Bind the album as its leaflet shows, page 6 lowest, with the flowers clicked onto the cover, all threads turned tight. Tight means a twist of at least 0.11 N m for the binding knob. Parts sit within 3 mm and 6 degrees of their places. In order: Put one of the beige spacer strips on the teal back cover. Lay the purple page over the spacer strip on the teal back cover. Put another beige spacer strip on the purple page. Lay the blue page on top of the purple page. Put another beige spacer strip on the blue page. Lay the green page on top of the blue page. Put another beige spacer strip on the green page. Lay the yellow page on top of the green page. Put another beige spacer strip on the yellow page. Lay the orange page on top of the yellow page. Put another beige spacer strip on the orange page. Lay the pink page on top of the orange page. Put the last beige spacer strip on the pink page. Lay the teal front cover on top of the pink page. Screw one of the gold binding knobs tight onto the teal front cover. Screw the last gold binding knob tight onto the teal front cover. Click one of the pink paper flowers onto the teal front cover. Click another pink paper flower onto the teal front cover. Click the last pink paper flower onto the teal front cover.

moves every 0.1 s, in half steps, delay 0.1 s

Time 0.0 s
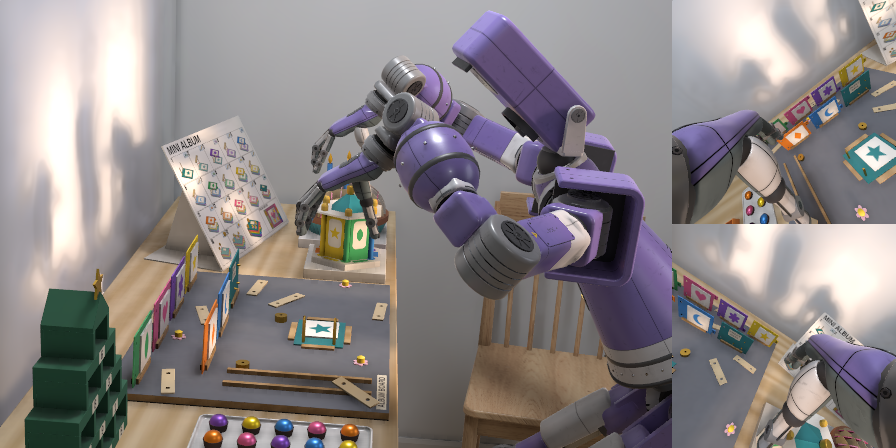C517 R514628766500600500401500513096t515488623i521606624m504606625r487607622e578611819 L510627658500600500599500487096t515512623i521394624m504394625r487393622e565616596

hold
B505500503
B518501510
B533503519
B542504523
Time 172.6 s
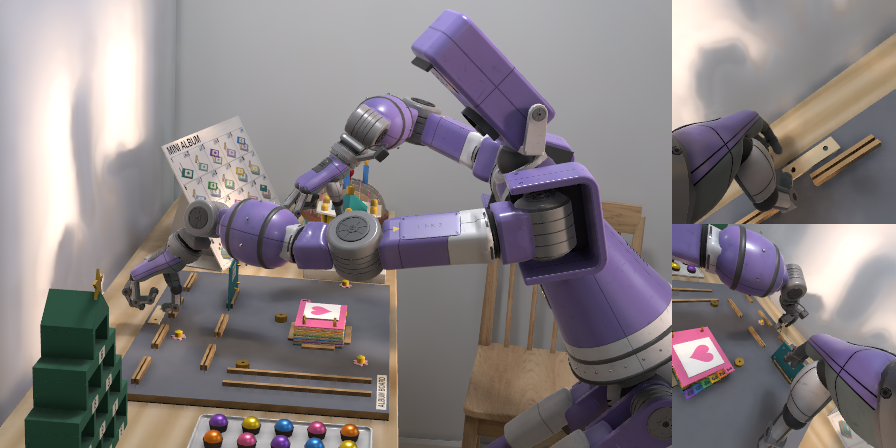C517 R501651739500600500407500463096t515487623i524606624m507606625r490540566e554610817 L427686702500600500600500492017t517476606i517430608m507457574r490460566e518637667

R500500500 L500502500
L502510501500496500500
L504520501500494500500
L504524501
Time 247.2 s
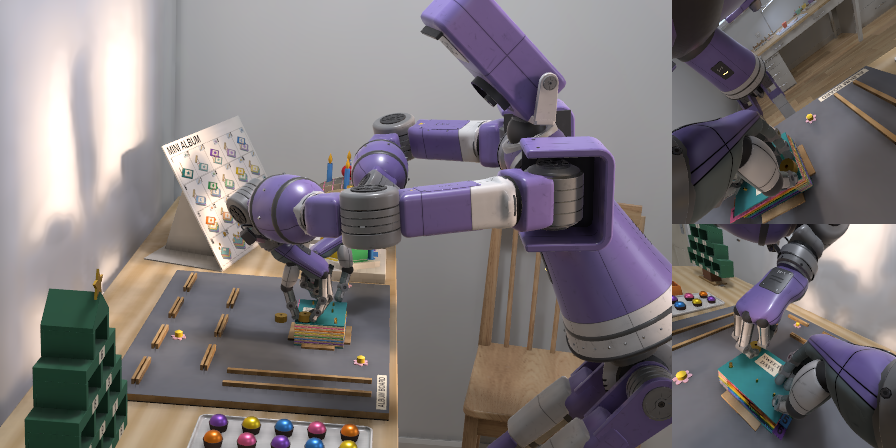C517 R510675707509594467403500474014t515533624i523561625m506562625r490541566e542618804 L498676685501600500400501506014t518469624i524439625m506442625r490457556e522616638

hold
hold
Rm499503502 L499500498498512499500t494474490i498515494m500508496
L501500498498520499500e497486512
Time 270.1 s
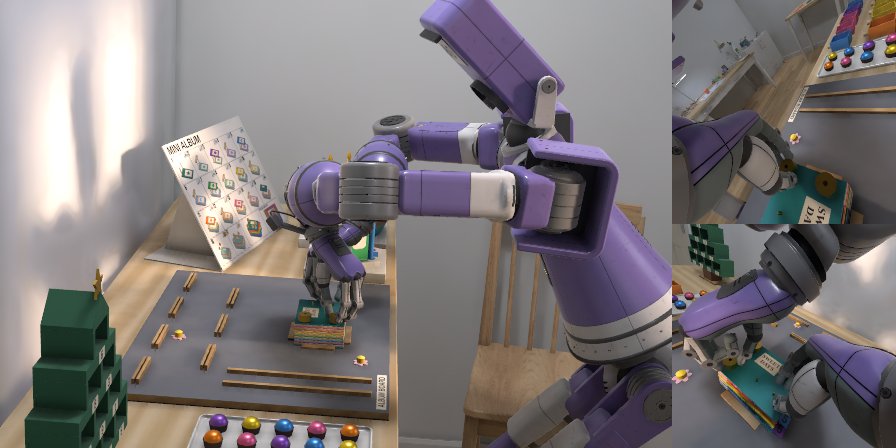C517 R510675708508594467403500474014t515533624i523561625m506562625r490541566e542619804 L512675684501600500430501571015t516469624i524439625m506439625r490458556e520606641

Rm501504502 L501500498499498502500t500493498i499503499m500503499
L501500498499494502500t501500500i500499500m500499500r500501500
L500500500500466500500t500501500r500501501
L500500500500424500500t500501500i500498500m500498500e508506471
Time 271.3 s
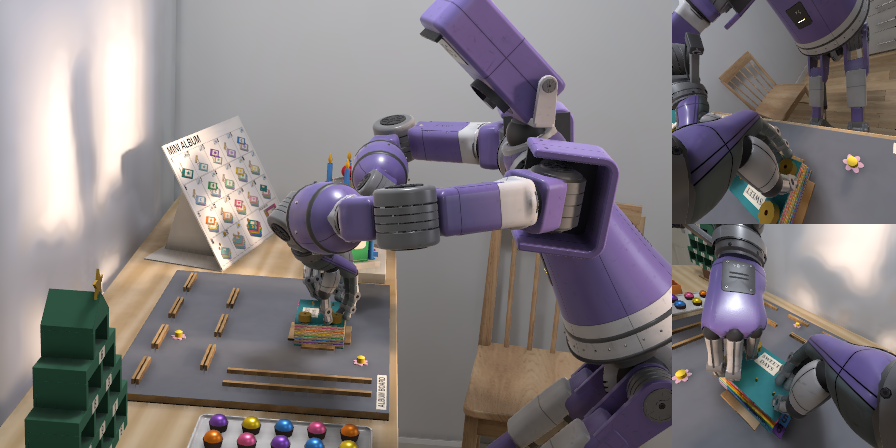C517 R510675708508594467403500474014t515533624i523561625m507562625r490541566e542619804 L512675684501600499439499421023t515473625i524435625m507435625r490459561e533608613

L500500500501392502500r500501503e558480441
Rm499504502 L500498500502416501500r500500502e539464465
L499498502502430501500r500500502
L500500500502434501500
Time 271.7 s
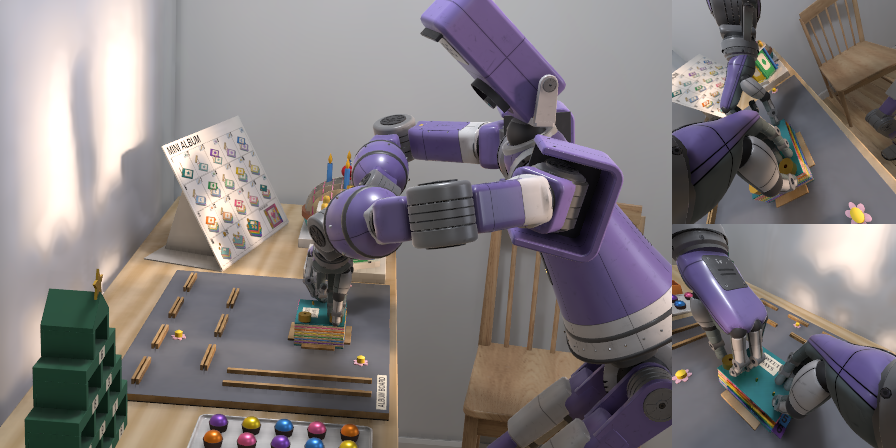C517 R510675708508594467403500474014t515533624i523561625m506562625r490541566e542619804 L512675684500600499507499400023t515472625i524434625m507434625r490460565e544603601

L502500501502436501500e520508481
Re500504500 L502500501500436500500e518540480
Rm500503502 L498500499500432500500e514554485
L496498501499444502500e506546491
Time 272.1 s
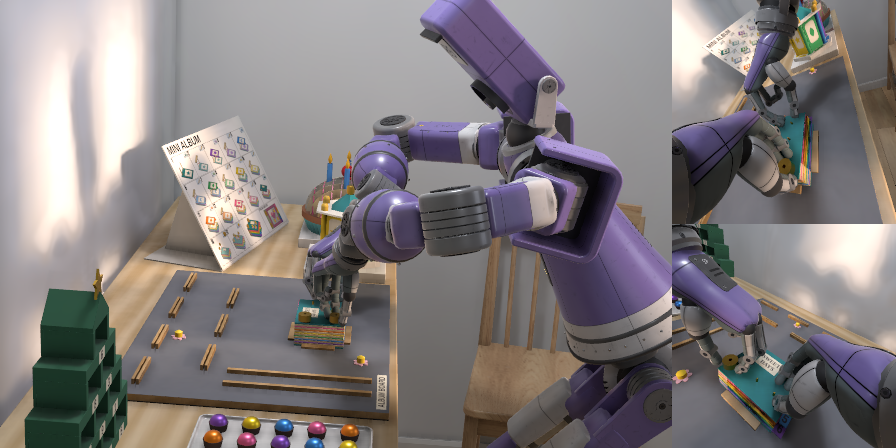C517 R510675708508594467403500474014t515533624i523561625m506562625r490541566e542619804 L512675684501600499553499415023t515472625i524434625m507434625r490460566e549604597

Rm501503502 L496500501499470502500
hold
hold
hold
L500500500502502501500t500494500i500505500m500505500
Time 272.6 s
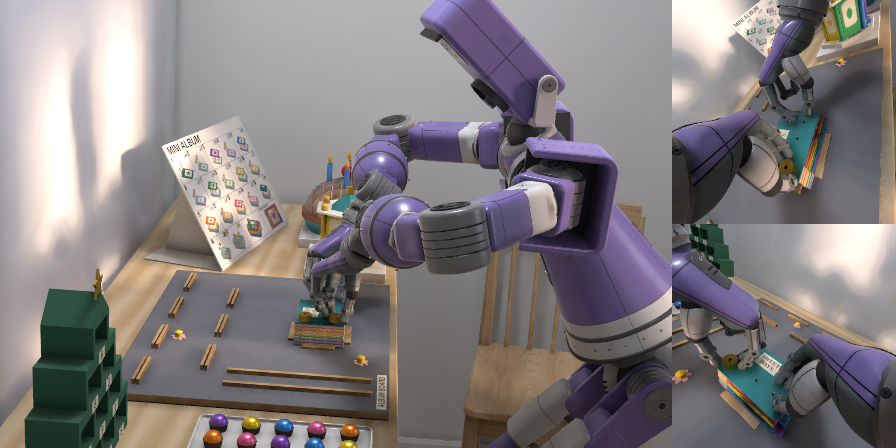C517 R510675708508594467403500474013t515533624i523561625m507561625r490541566e542619804 L512675684500600499568500427023t515472625i524434625m507434625r490460566e549610596

L500500500502504499500
L500500500502504499500t500499499i500505500m500505500
L498500499500504500500t500500499i500505500m500500499
L498500499500506500500i500505500m500500499
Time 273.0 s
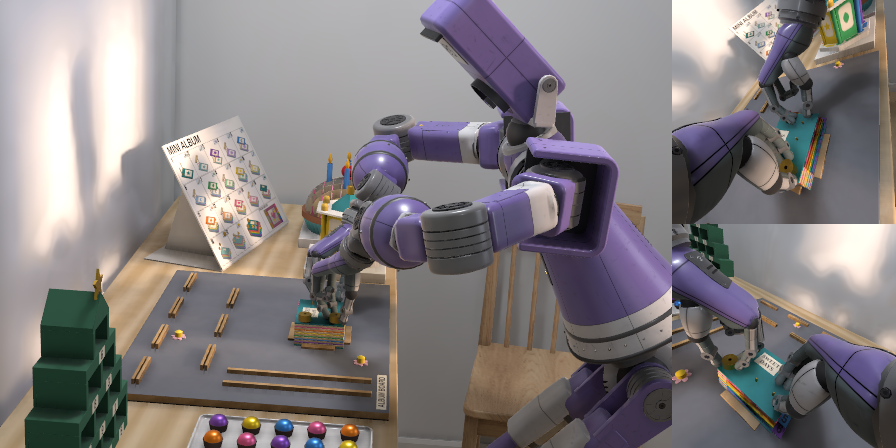C517 R510675708508594467403500474013t515533624i523561625m507561625r490541566e542619804 L512675684500600501567500425018t515472625i524439625m507438626r490460566e550610596

L500500500500514500500t500494499i499501499m500503499
L501502498500536500500t500488498i499502499m499505499r500500498e500482500
L501502498498558499500r500500497
Rm499504501 L498500499500568500500t500489497i499505498m500506498r500500497
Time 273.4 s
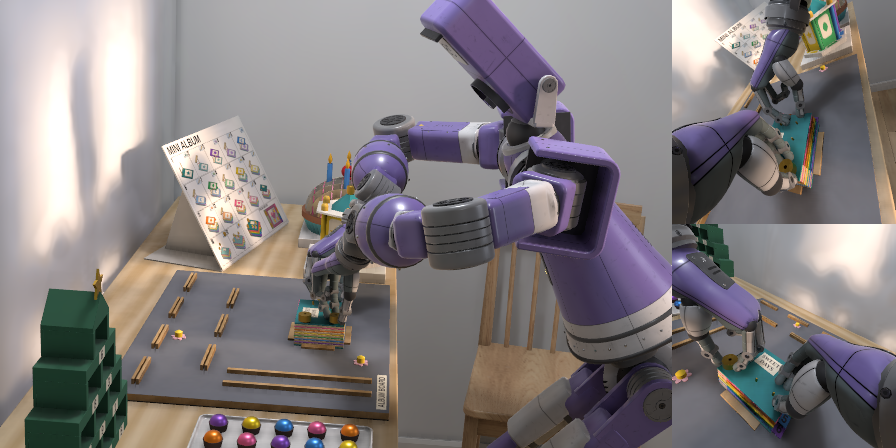C517 R510675708508594467403500474013t515533624i523561625m507561625r490541566e542619804 L512675684500600500551500414016t516470625i524439626m506438625r490460565e550608596

L498500499500572500500t500489497i499507498r500500497e482490514
L498500499500576500500t499487496m500507497r500500497
Rm500503502 L499500502500580500500t499486496i498508498m499508497r500500497
L500502500500590500500i498508497r500500497e456516540
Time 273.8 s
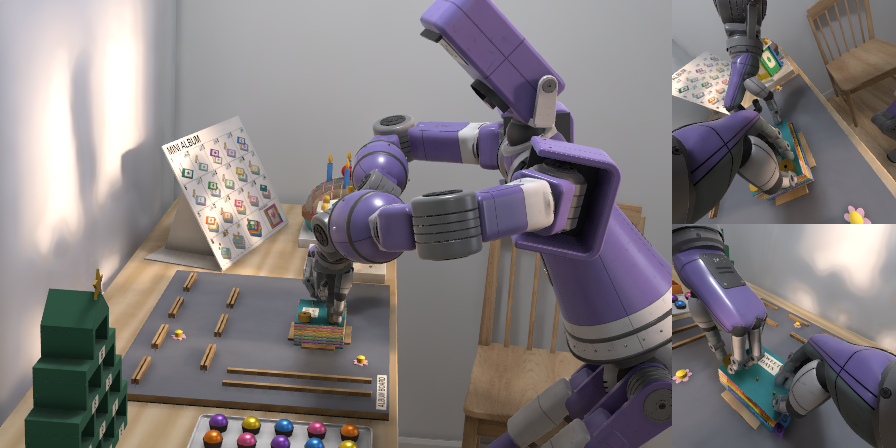C517 R510675708508594467403500474014t515533624i523561625m506562625r490541566e542619804 L512675684500600500499500400015t516469625i524439626m506438625r490460561e546606599

L500500500500604500500r500499497
L500500500500616500500r500499497e437514572
L500500500500618500500i499507498
L500500500500618500500e440504589
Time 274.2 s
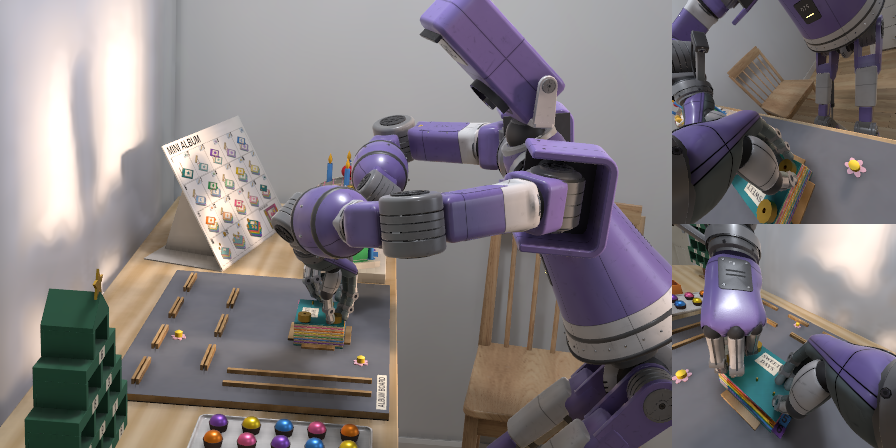C517 R510675708508594467403500474014t515533624i523561625m506562625r490541566e542619804 L512675684499600501429500430015t516469625i524440625m506439625r490459557e535609610

L500500500498618499500r500499499
L500500500498620501500e458494586
L500500500498618501500
L500500500498618501500e475488570
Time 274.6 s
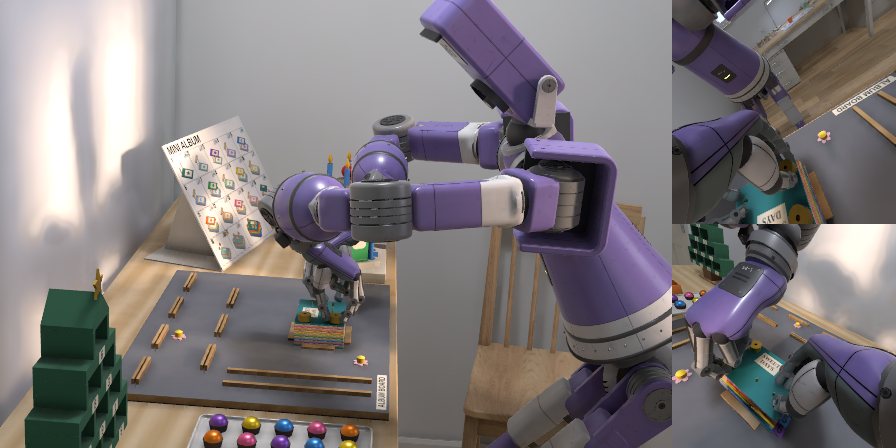C517 R510675708508594467403500474014t515533624i523561625m506562625r490541566e542619804 L512675684500600502400500509015t516469625i524440625m506439625r490458556e525610628

L499500502498618501500t498485496r500499499e481470561
Rm501503502 L500500500498584501500e488468544
L500500500498536501500
hold
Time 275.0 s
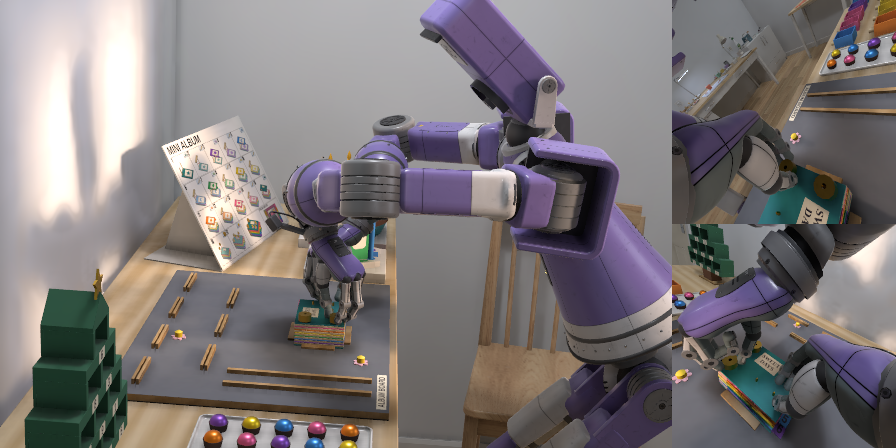C517 R510675708508594467403500474013t515533624i523561625m507561625r490541566e542619804 L512675684500600501429500570015t516470625i524440625m506439625r490457555e521605640

hold
L502500501498498499500t499490497i499504498m500505498
L502500501500488500500t500498500i500501500m500501500
L500500500500450500500t500501500i500499500m500499500e505504481
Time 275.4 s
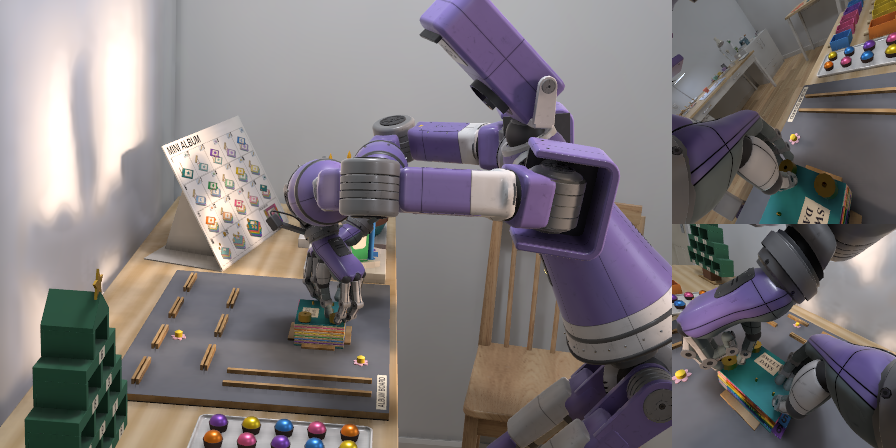C517 R510675708508594467403500474013t515533624i523561625m507561625r490541566e542619804 L512675684500600500428500570016t516470625i524440625m506439625r490457555e521605640

Rm499504503 L500500500500410500500t500501500i500498500m500499500
L500502500500390500500t500501500i500498500m500498500e517510445
L500502500500384500500t501502500i500498500m500497500
L498500499500380500500t501503500i500497500e535506418
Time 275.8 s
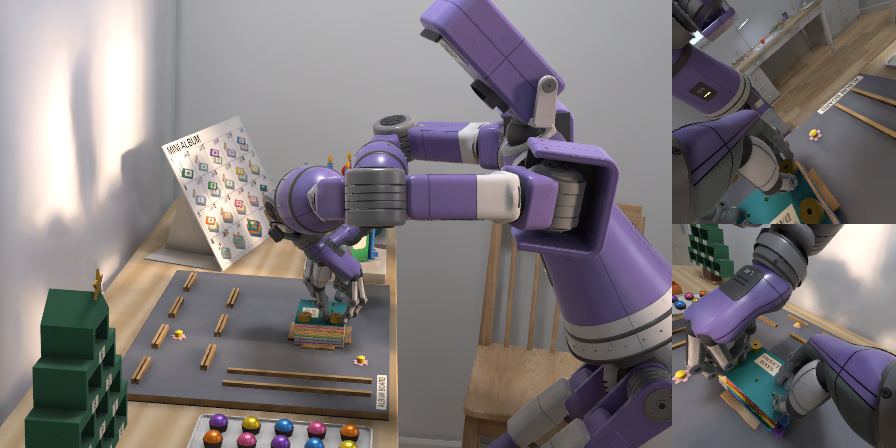C517 R510675708508594467403499474013t515533624i523561625m506561626r490541566e542619804 L512675684500600500401500510020t515473625i524437626m506437626r490457555e523606633

Rm500504502 L498500499501382498500e542500416
L498500499501382498500t500500499i500498500r500502504
L501500498500380500500r500503506e562494409
L501500498500380500500t499498500r500502508e566482416
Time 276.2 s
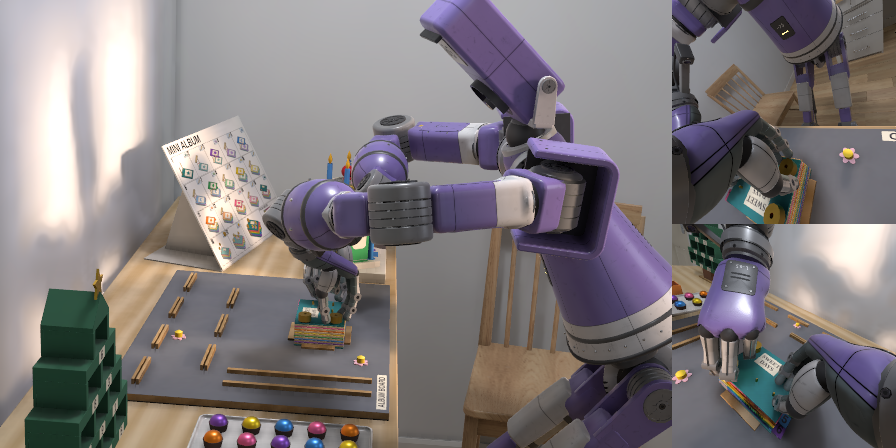C517 R510675708508594467403499474013t515533624i523561625m506561626r490541566e542619804 L512675684500600500428500430024t516474625i524435626m506435626r490458557e531607616

L498500499502384501500t499499500
Rm500504501 L500500500502402501500r500500504
L500500500502426501500e533472470
L500500500500434500500t500499500r500500502
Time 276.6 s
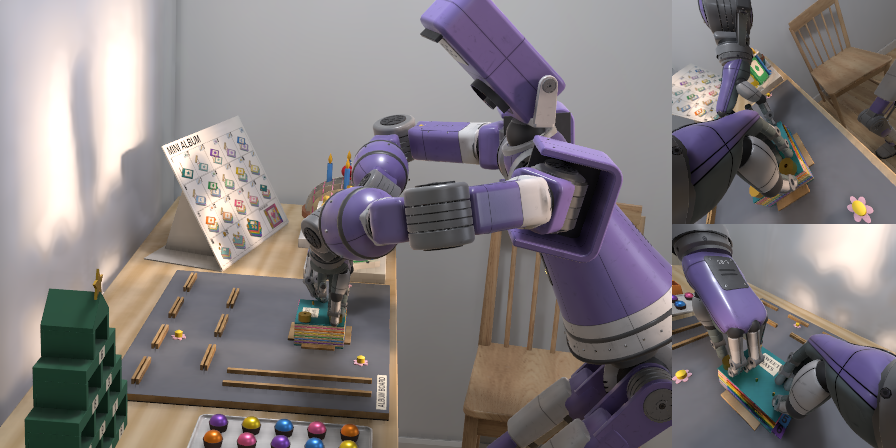C517 R510675708508594467403500474014t515533624i523561625m506562625r490541566e542619804 L512675684501600500499500400023t515473625i524434626m506435626r490460565e544603602

L502500501500436500500e518486488
Rm501503502 L502500501500436500500e520516481
Re501506502 L502500501500436500500e517540482
L498500501500434500500m501500500e512554485
